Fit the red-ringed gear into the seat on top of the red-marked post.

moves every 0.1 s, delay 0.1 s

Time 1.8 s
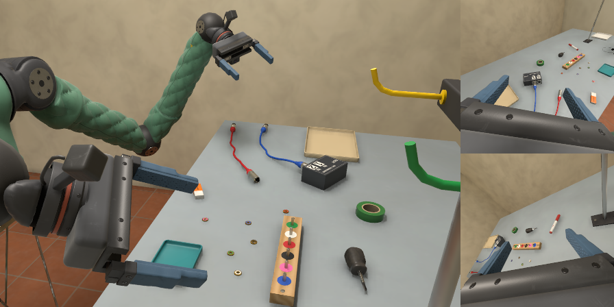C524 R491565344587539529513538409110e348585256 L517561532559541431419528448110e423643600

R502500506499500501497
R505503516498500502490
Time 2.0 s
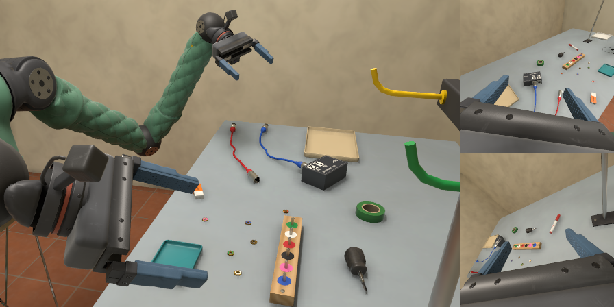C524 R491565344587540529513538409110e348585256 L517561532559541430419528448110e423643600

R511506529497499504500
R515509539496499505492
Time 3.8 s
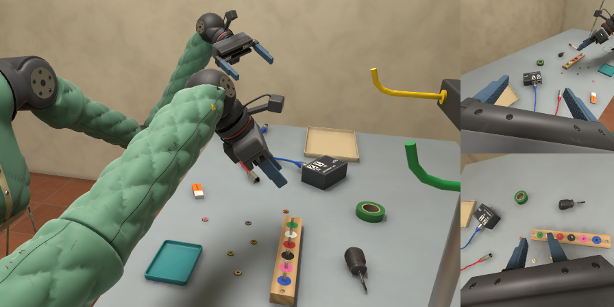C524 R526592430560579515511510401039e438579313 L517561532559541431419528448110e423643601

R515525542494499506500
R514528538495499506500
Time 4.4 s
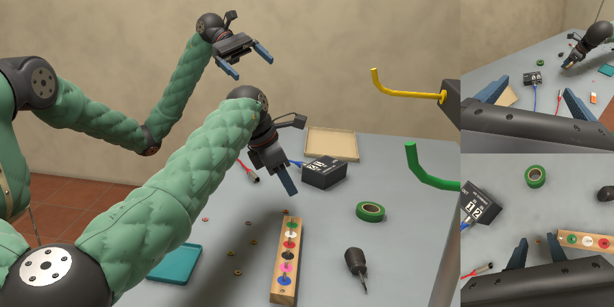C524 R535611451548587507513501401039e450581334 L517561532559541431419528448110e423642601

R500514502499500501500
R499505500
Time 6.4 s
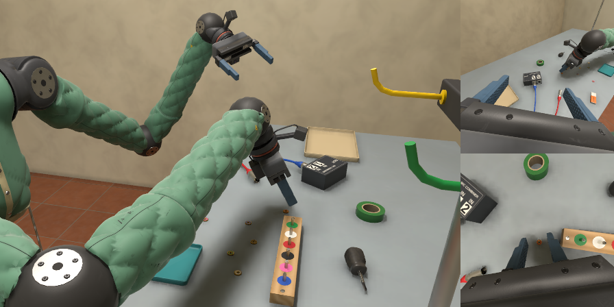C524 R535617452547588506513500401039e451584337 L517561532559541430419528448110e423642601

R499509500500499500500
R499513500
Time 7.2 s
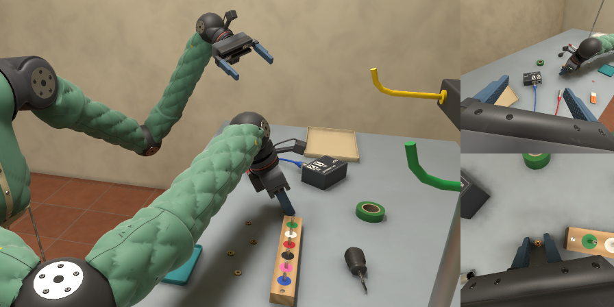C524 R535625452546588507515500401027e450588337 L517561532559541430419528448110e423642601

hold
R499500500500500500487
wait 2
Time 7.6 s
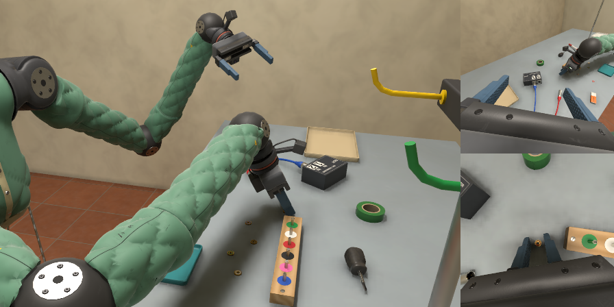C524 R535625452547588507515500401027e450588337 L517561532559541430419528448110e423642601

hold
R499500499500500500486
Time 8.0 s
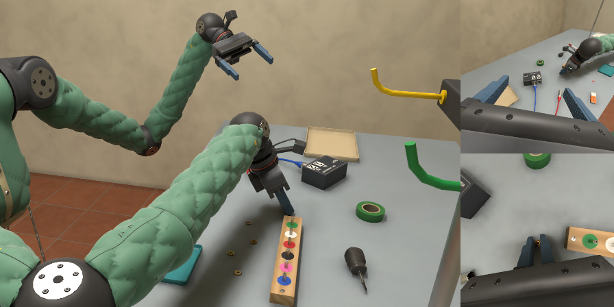C524 R535625452547588507515500401013e450588337 L517561532559541430419528448110e423642601

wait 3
R499493498500499500500
R499485497500497500500
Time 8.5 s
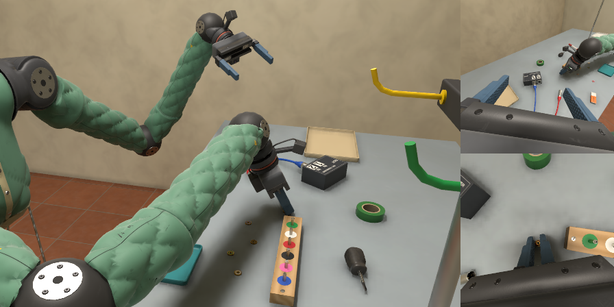C524 R535625452546588507515500401012e450588337 L517561532559541430419528448110e423642601

R499473491500494500500
R497468484500491500500
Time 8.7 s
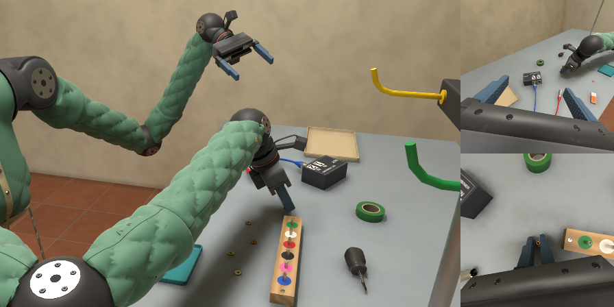C524 R535621451546588508518500402012e450587336 L517561532559541430419528448110e423642601

R496470474500490500500
R495476466500490500500
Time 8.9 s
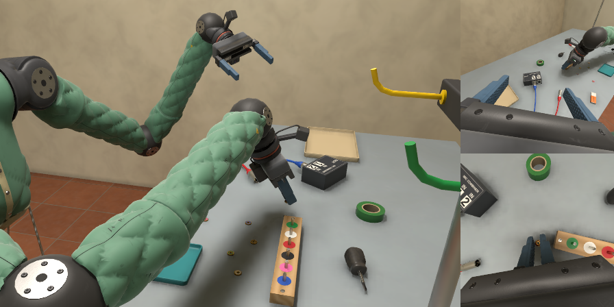C524 R534614447546588511525500403012e449584333 L517561532559541430419528448110e423642600

R495482460500490500500 L499498499
R495489460500490500500
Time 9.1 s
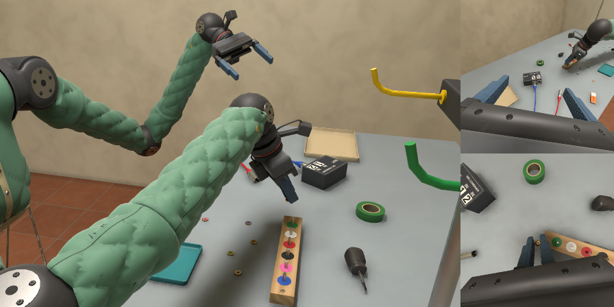C524 R534610439545588515532500405012e446582326 L517561532559541430419528448110e423642601

R496494458500490500500
R495498459500490500500
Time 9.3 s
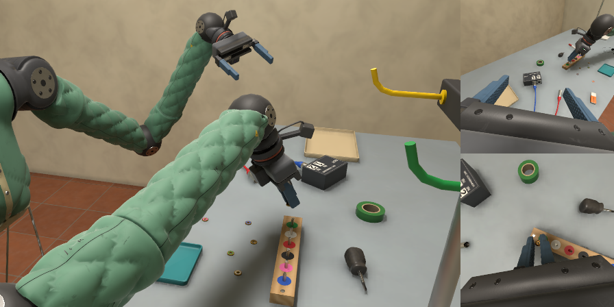C524 R533608430544588518539499408012e441581318 L517561532559541431419528448110e423642601

R495503462500491500500
R496507467500492500500
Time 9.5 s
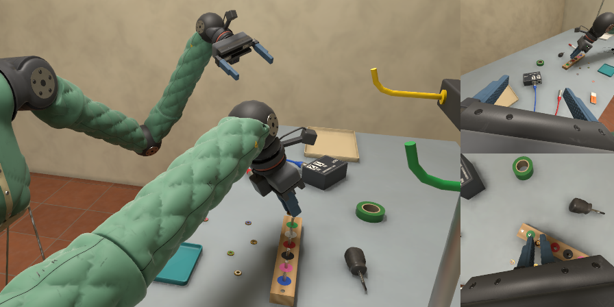C524 R532608422542588521546499411012e437582311 L517561532559541430419528448110e423642601

R497511478500494500500
R498512490
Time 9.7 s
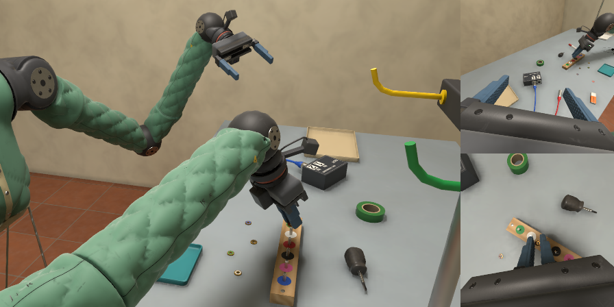C524 R531610415541588523551499414012e432583306 L517561532559541430419528448110e423642601

R499509496500499500500 L499499501
R499504499
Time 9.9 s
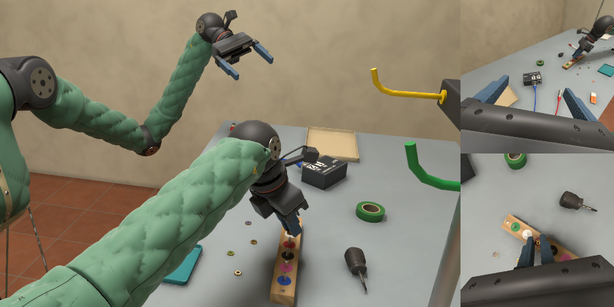C524 R531613414541588524552499415012e431585304 L517561532559541430419528448110e422643601

hold
hold
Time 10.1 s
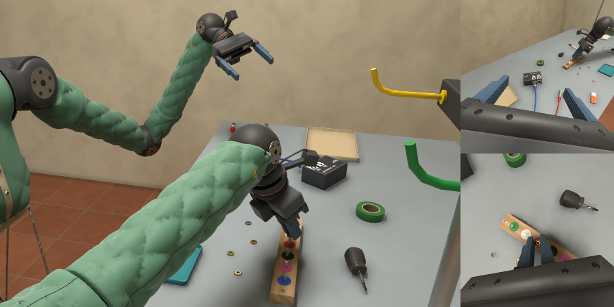C524 R531614414540588524552499415012e430586304 L517561532559541430419528448110e422643600

hold
R499498499 L498498499
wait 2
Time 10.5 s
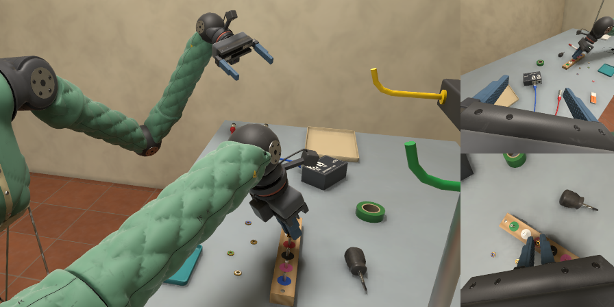C524 R531614414540588524552499415012e430586304 L517561532559541431419528448110e422643600

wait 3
R498499500
R498500501
R499501501
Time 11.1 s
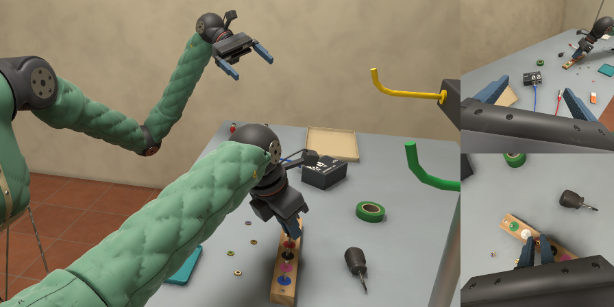C524 R531614414540588524552499415012e430586304 L517561532559541431419528448110e422643600

R499501500
hold
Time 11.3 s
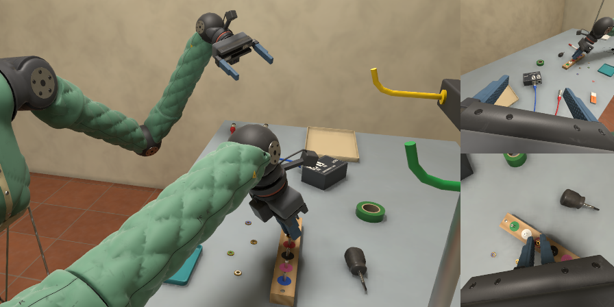C524 R531615414540588524552499415012e430586304 L517561532559541430419528448110e422643600

R498500499
R499501500
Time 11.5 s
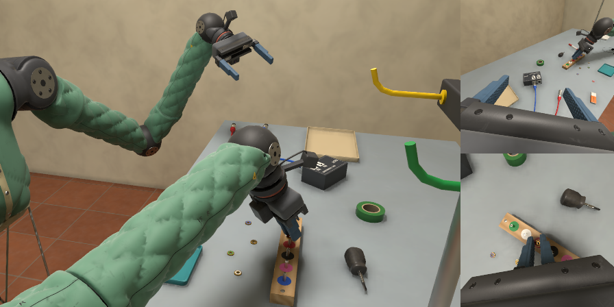C524 R531615414540588524552499415012e430586304 L517561532559541430419528448110e422643600

R499502500
hold
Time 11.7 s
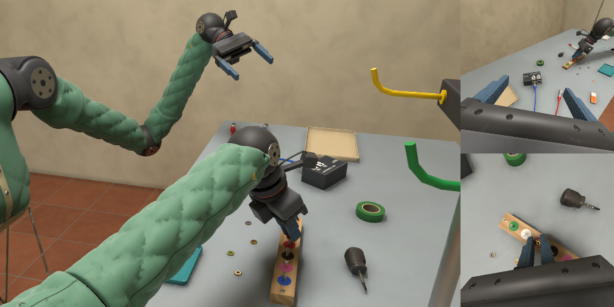C524 R531616414540588524552499415012e430587304 L517561532559541430419528448110e422643600

hold
R499499500
R499499500500499500510
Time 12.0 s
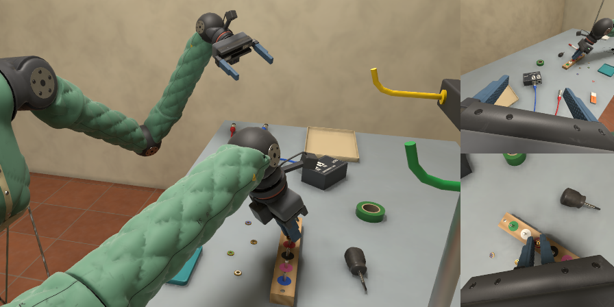C524 R531616414541588524552499415012e430587304 L517561532559541430419528448110e422643600

hold
hold
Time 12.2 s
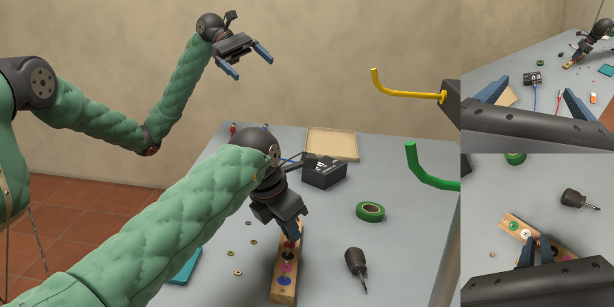C524 R531616414540588524553499415021e430587304 L517561532559541430419528448110e422643600

hold
R498497499
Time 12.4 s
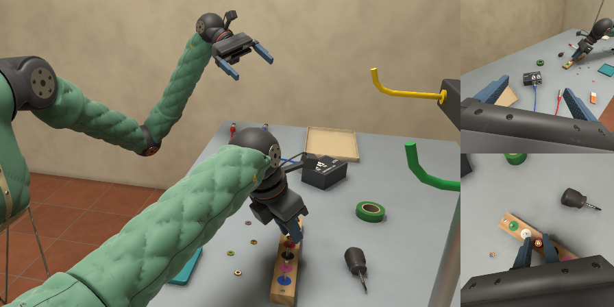C524 R531616414540588524553499415022e430587304 L517561532559541430419528448110e422643600

R498491499
R498483499501500500538
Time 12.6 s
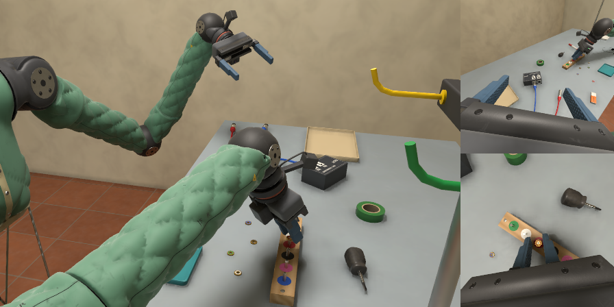C524 R531615414540588524553499415022e430587304 L517561532559541430419528448110e422643600

R496472498
R494463497
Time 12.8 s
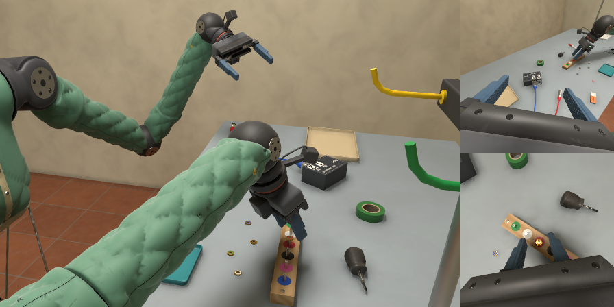C524 R531611414540588525553500415054e430585303 L517561532559541430419528448110e422643600

R491459495
R490461494
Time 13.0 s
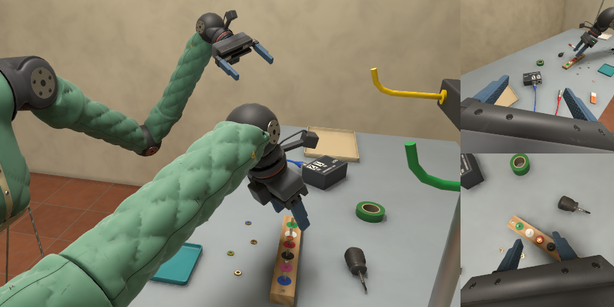C524 R529603413540588525553500415060e430582303 L517561532559541430419528448110e422643600

R490467493
R492478494
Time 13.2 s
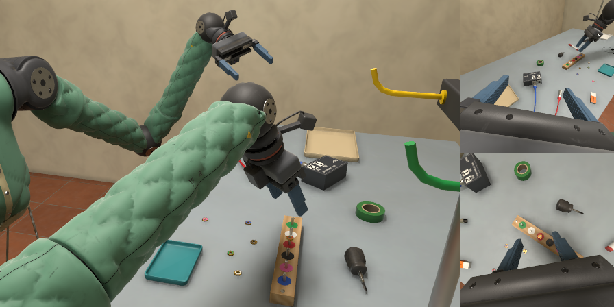C524 R527594412540588525553500415060e430576301 L517561532559541430419528448110e422643600

R494486496
R496493498
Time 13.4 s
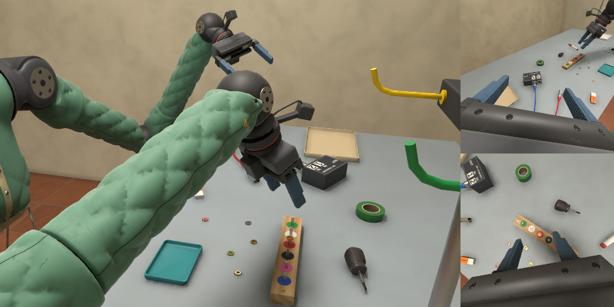C524 R526591411540588525553500415060e429575301 L517561532559541430419528448110e422643600

hold
R499498500
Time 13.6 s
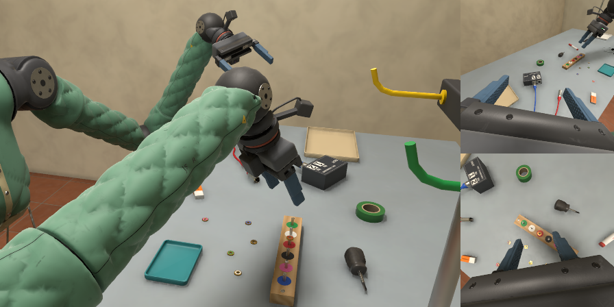C524 R525591411540588525553500415060e429575300 L517561532559541430419528448110e422643600

hold
hold
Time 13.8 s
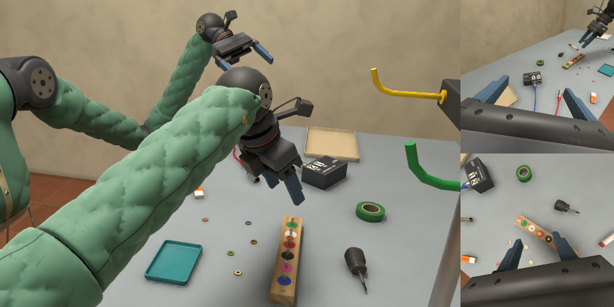C524 R526591411540588525553500415060e429575300 L517561532559541430419528448110e422643600

hold
hold
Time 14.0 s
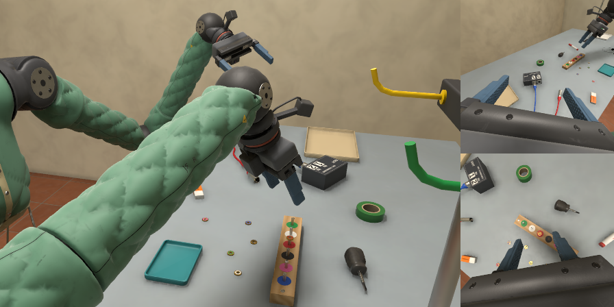C524 R526591411540588525553500415060e429575300 L517561532559541430419528448110e422643600

hold
hold
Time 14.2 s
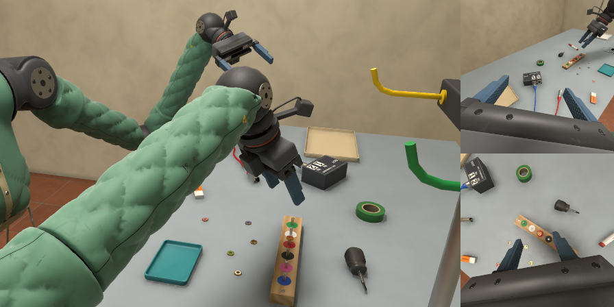C524 R526591411540588525553500415060e429575300 L517561532559541430419528448110e422643600

hold
hold
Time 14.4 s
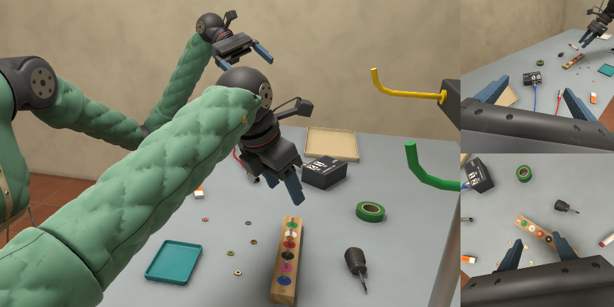C524 R526591411540588525553500415060e429575300 L517561532559541430419528448110e422643600

hold
hold
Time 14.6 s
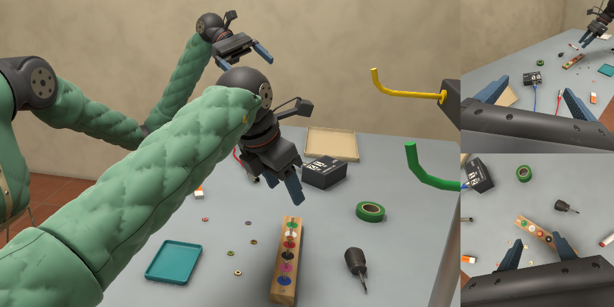C524 R526591411540588525553500415060e429575300 L517561532559541430419528448110e422643600

done
